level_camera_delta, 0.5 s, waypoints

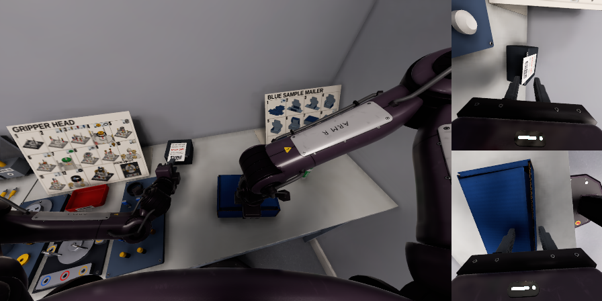R 72 524 204, 0 99 17, 2 17 -99, 50. L -222 521 371, -7 38 92, -3 -93 38, 30. Base. Head 0 49. Camera 624, 0 75 66, 100 0 0

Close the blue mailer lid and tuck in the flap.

R500481502 L500500500 B500500500 E500500
